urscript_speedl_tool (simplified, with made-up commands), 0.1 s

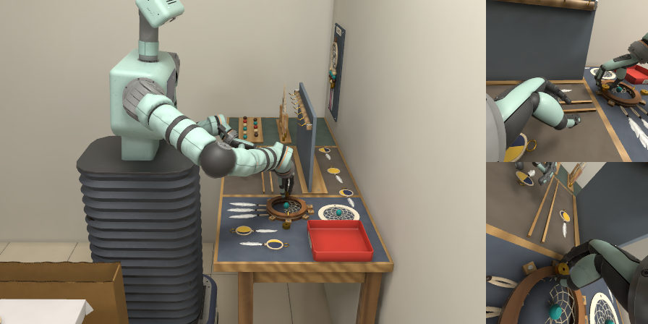R 146 763 1380, 0 100 -2, 45 1 89, 17, tips 13 24 104, 20 55 106, 5 53 105. L 31 723 1525, 18 67 -72, -97 0 -24, 15, tips 13 -20 104, 13 -58 105, 5 -36 62. Base. Camera 798, 0 42 91, 100 0 0

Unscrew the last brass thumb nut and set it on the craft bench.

right: speedl(in_tool([-0.003, 0.006, -0.006, -0.04, 0.00, -1.93]), a=5)
right: rq_move(248)
right: set_thumb([0.000, 0.000, 0.000])
right: set_index([0.000, 0.000, 0.000])
right: set_middle([0.000, 0.000, 0.000])
left: speedl(in_tool([0.000, 0.000, 0.000, 0.00, 0.00, 0.00]), a=5)
left: rq_move(207)
left: set_thumb([0.000, 0.000, 0.000])
left: set_index([0.000, 0.000, 0.000])
left: set_middle([0.000, 0.000, 0.000])
set_base([0.000, 0.000, 0.00])
